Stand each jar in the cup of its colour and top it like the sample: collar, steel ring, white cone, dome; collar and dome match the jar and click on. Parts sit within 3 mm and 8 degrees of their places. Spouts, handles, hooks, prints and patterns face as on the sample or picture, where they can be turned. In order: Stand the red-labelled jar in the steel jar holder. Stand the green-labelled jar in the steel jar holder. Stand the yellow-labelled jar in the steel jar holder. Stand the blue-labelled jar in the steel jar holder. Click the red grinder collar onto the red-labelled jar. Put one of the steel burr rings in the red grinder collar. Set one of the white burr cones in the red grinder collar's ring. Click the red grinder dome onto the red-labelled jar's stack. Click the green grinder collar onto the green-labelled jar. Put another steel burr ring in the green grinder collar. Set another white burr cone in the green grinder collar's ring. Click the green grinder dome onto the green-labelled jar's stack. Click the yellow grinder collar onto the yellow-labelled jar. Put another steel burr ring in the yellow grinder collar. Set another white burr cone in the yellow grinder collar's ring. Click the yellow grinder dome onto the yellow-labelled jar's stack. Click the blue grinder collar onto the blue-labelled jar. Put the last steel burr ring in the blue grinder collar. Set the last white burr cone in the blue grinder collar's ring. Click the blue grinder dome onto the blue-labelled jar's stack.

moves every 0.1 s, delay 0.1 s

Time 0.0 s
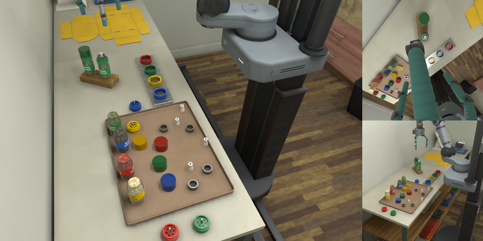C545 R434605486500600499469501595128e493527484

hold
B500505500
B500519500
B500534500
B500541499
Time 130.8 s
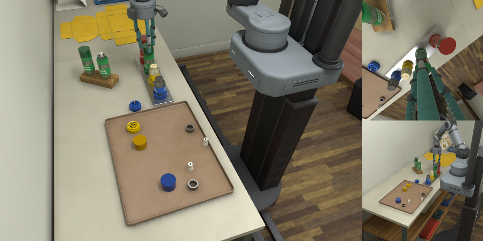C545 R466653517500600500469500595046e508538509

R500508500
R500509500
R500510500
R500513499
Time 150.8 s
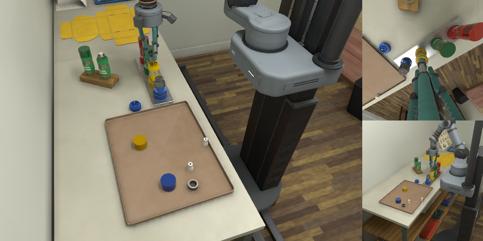C545 R474651496500600500453500588029e512532497

R500511500
R500511500
R501510500
R501509500
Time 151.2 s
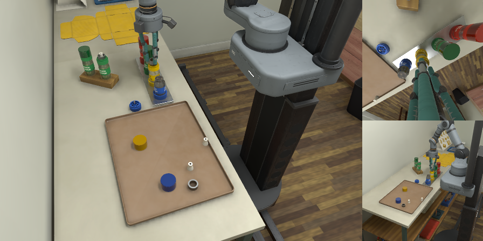C545 R474655496500600500453500588029e510534497

R500507500
R500504500
hold
hold
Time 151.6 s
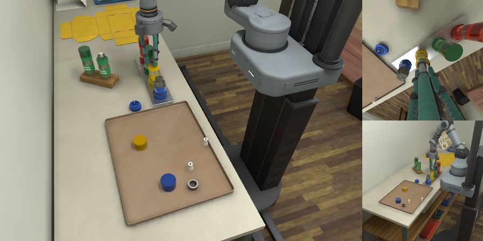C545 R474657496500600500453500588029e508535497

R500502500500500500510
R500502500500500500509
hold
hold
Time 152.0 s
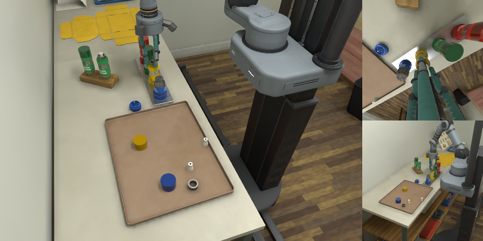C545 R474657496500600500453500588038e508535497

R500494500
R500484499
R505479491
R514480475500501500500e520488488
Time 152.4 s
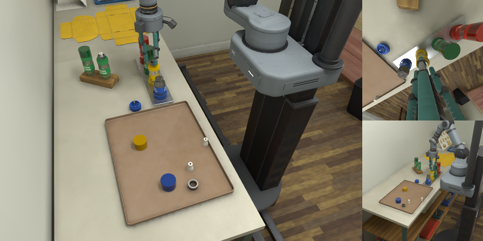C545 R474653496499600500453500588039e510534497

R522488462501502500500e520488480
R526498456501503499500e513492476
R527505453500503499500
R526509453499503499500
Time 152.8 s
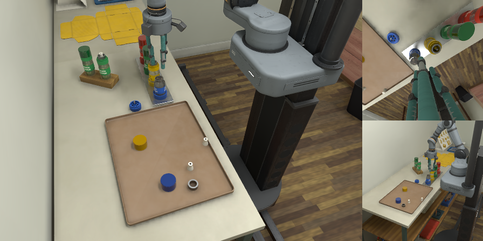C545 R483649479499600501456499590039e518529490

R527511454499503500500
R527512454499502500500
R527513454499502499500
R526514454499503499500
